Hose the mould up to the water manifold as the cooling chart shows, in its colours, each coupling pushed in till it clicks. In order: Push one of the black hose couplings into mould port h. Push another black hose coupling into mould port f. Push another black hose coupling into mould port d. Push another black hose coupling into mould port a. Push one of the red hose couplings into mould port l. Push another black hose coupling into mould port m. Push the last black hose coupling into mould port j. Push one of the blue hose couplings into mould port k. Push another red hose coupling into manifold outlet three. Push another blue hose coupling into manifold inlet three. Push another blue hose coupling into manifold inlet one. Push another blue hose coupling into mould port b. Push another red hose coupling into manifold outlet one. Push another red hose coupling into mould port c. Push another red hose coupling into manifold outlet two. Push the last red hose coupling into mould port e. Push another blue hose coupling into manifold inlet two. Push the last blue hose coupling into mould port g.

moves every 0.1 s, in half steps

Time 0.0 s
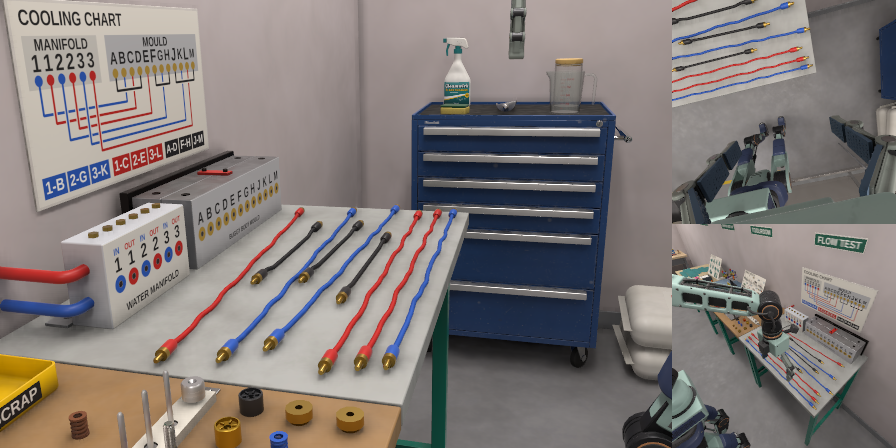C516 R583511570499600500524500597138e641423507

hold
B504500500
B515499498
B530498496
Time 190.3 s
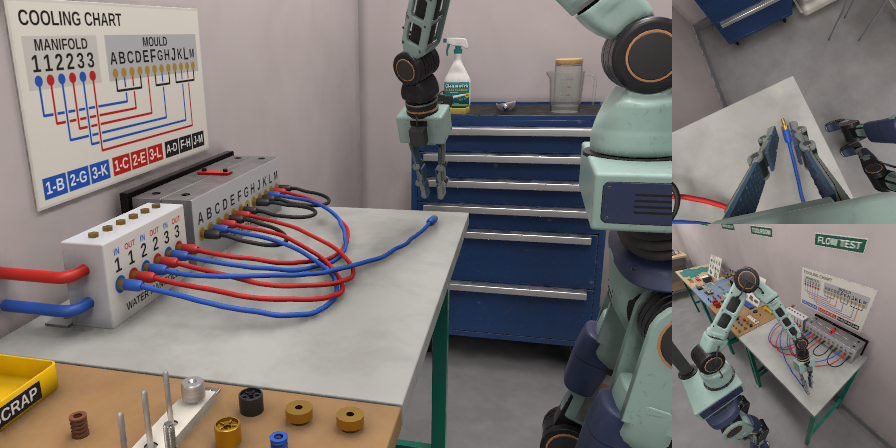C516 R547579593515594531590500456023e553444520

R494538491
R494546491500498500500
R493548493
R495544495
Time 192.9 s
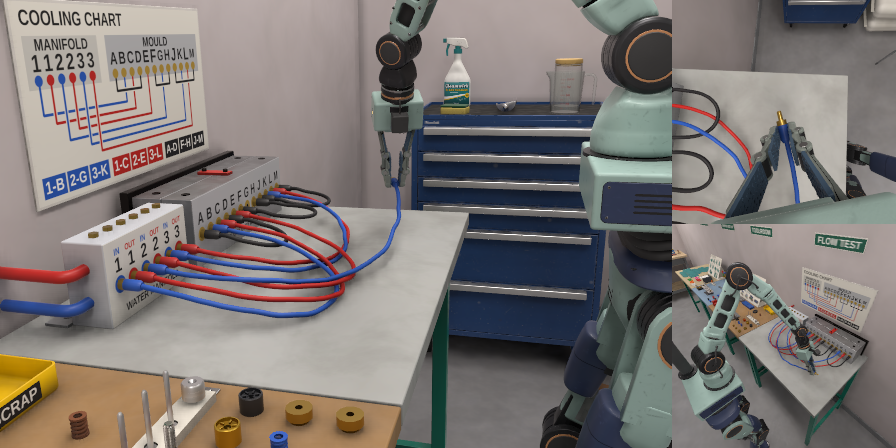C516 R524570588497594534599499510016e560438518

R401492486500446500500
R401498486498444502500
R399502485498444502500
R398504487500444502500
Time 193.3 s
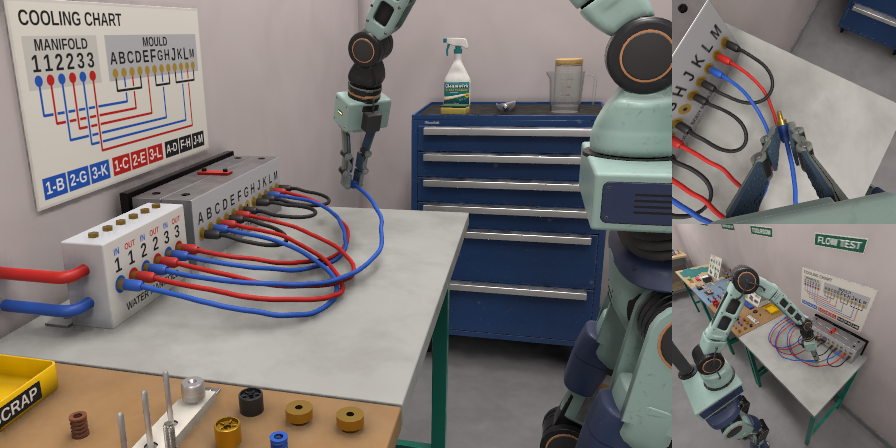C516 R502569585484594530586499550016e559440524

R401504486500446502500
R401504486498446502500
R401502486498446502500
R401504486499446504500e495540564
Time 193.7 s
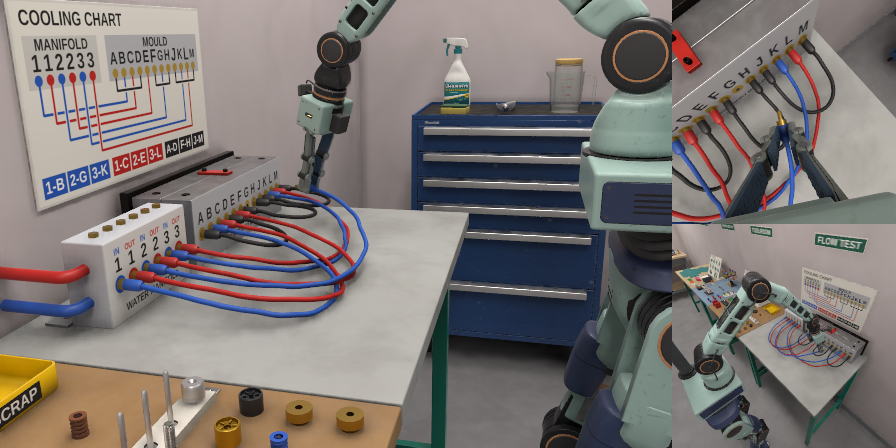C516 R483570582475594522563499578016e557446534

R407510487499448504500e491548564
R421524496498456502500
R436538501498466502500
R456540503500478502500
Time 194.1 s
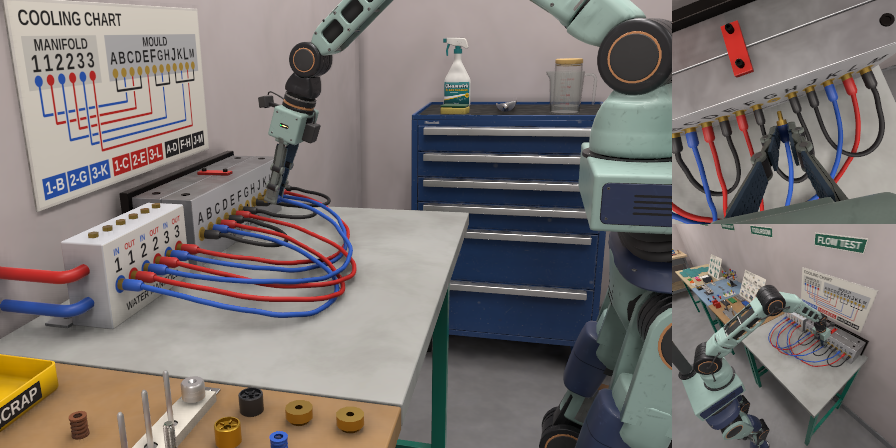C516 R464576581468594511532500595016e553458546

R477532503502488502500
R490518500
R498506500500498500500
hold
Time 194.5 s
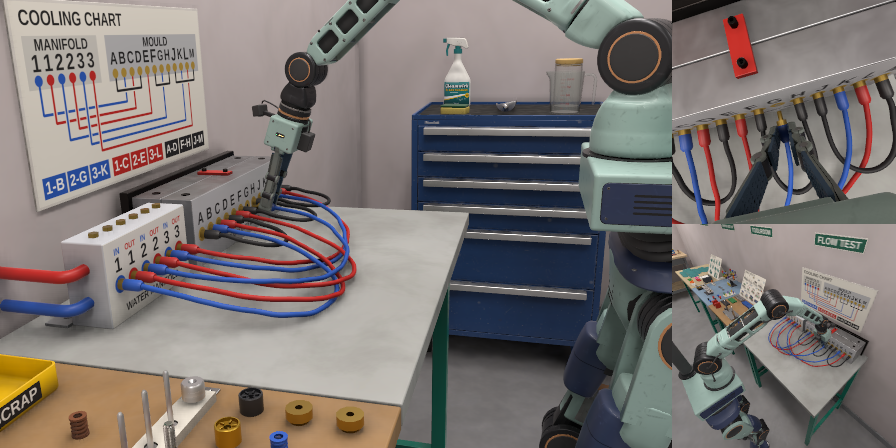C516 R461579581467594510528500596016e551463549

hold
hold
R495500503500500502500
R489500504501500504500
R487500505
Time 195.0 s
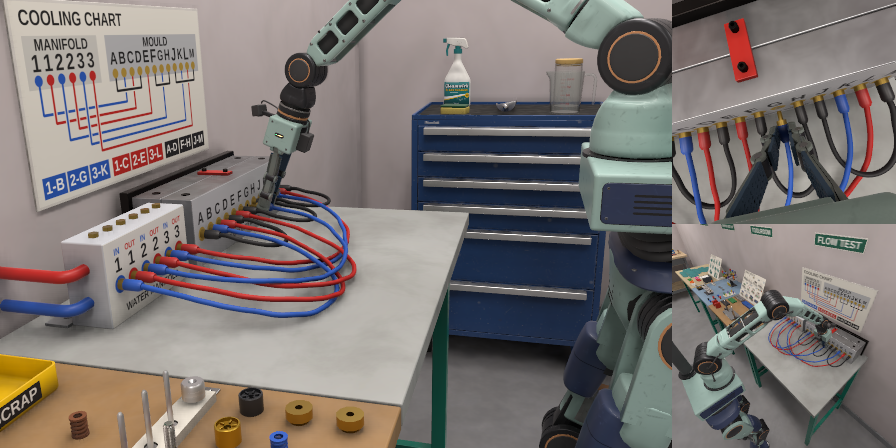C516 R460579582466593510528500596016e551463549

R487500503
R487500503
R487500503
R491500502
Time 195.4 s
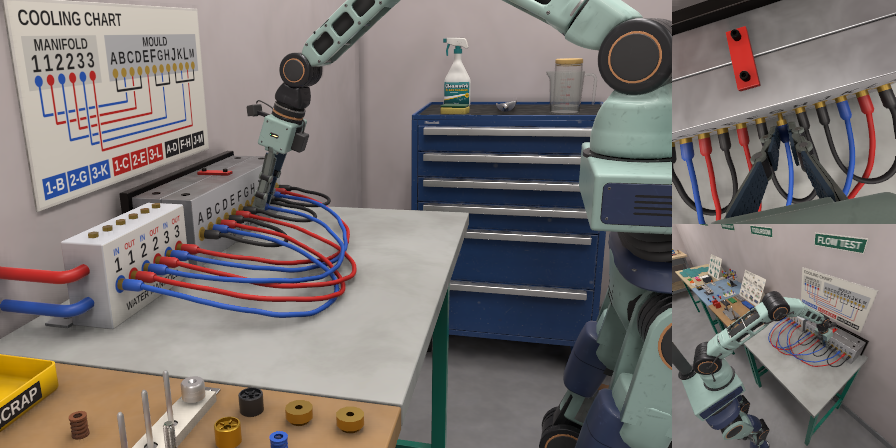C516 R458579583466594510528500596016e550466549

hold
hold
R485498505
R476496507
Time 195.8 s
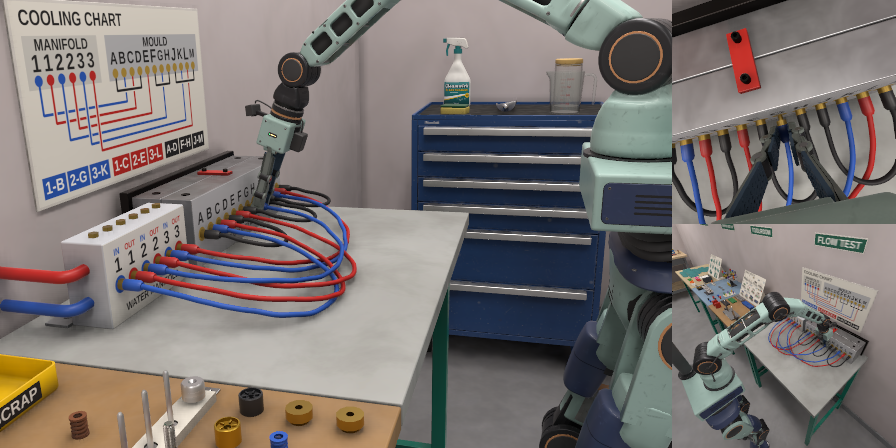C516 R457579583466594510528500596016e549466549

R472496509
R472494509501502504500
R472496509503502507500
R478496508
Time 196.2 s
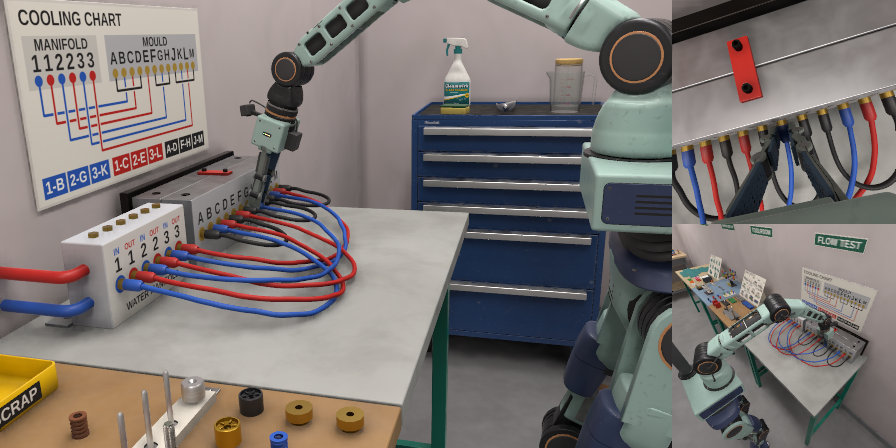C516 R455579583467594509528500596016e547469549

R489498504
R496498501501500504500
R502500500
R504500499
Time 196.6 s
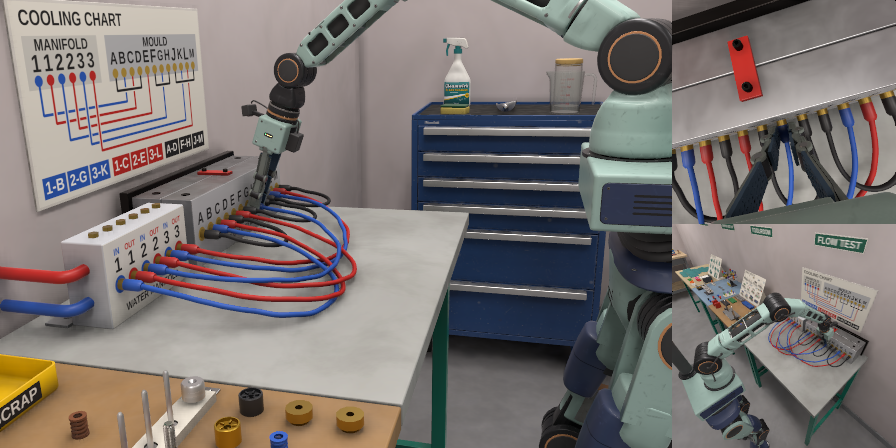C516 R455579583466593510528500596016e548468549

R506500499500500500500
hold
hold
R504500499500500498510
R504500499500500498507
